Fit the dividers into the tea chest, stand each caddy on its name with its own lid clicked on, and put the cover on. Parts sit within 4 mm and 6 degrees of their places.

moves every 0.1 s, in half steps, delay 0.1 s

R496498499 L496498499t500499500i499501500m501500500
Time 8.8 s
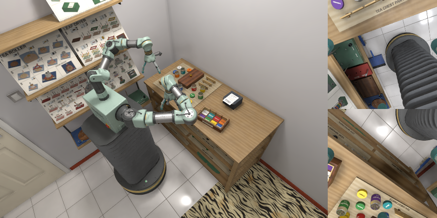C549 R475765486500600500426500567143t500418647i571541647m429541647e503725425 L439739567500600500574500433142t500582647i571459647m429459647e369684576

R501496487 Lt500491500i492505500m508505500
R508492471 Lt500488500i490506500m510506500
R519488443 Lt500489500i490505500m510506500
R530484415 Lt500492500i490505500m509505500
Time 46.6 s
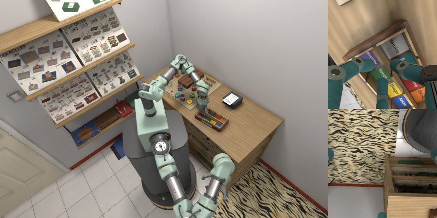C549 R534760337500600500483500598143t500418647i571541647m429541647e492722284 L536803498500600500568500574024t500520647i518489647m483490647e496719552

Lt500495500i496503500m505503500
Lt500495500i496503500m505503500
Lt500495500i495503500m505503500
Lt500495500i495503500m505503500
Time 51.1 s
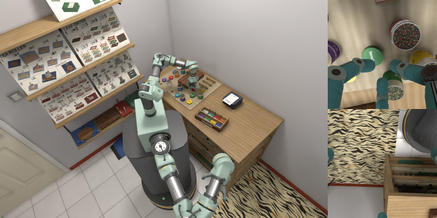C549 R534760337500600500483500598143t500418647i571541647m429541647e493723284 L522800564500600499550501586025t500521646i518490646m482490647e454721568

L476490602501490498500
L481492574
L487494542
L494496521502498501500
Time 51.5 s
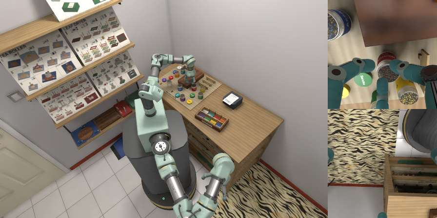C549 R534760337500600500483500598143t500418647i571541647m429541647e493723284 L518799582500600499545501589025t500521646i518490646m482490647e451722568

hold
hold
hold
hold
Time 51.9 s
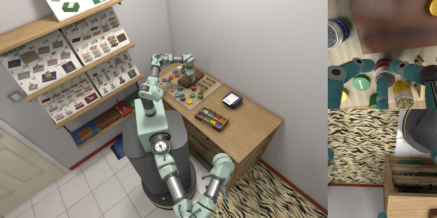C549 R534760337500600500483500598143t500418647i571541647m429541647e493723284 L518799584500600500545500589025t500521646i518490646m482490647e451722568

B499502498
B496509490
B492521478
B488535465
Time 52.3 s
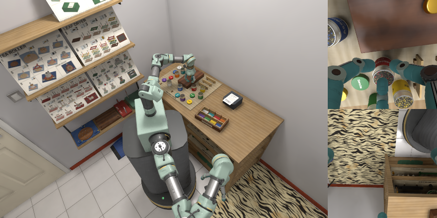C549 R531760336500600500484500599143t500418647i571541647m429541647e491723285 L520798584499600500546500589025t500521646i518490646m482490647e452722569

B484547455
B481555447
B479560441
B479562439
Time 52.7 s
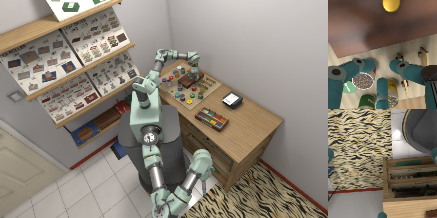C549 R509759345500600500498500600143t500418647i571541647m429541647e465723297 L530799592500600500558500582025t500521646i518490646m482490647e460723584

B479561439
B481557444
B483550450
B486540460
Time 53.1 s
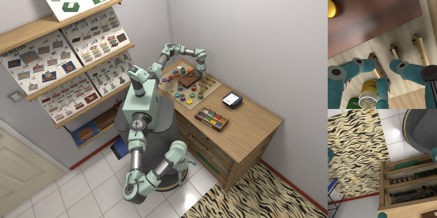C549 R483759358500600500514500599143t500418647i571541647m429541647e431723318 L546799598500600500571500571025t500521646i518490646m482490647e477722602

B490528472
B495515486
L497492492
hold
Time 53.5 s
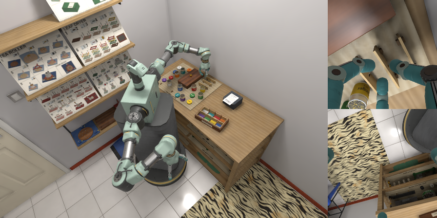C549 R474759366500600500521500598143t500418647i571541647m429541647e415723332 L553799600500600500575501566025t500521646i518490646m482490647e486722610

hold
hold
hold
hold
